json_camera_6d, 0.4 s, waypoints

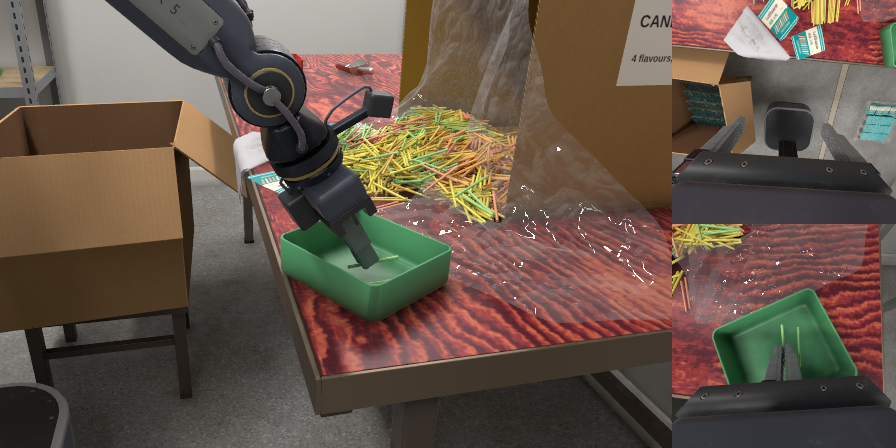R 31 32 642, 43 72 55, 41 39 -83, 2. L -252 -368 826, -3 91 41, 24 41 -88, 110. Camera 327, 3 -91 -41
{"right": {"position": [0.031, 0.032, 0.642], "rotation": [0.807, -0.578, 0.125, 0.405, 0.388, -0.828], "gripper": 0.002}, "left": {"position": [-0.252, -0.368, 0.826], "rotation": [0.971, -0.071, 0.230, 0.239, 0.410, -0.880], "gripper": 0.110}}

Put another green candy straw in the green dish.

{"right": {"position": [0.030, 0.042, 0.645], "rotation": [0.807, -0.577, 0.125, 0.405, 0.387, -0.829], "gripper": 0.017}, "left": {"position": [-0.252, -0.368, 0.827], "rotation": [0.971, -0.072, 0.230, 0.239, 0.409, -0.881], "gripper": 0.110}}
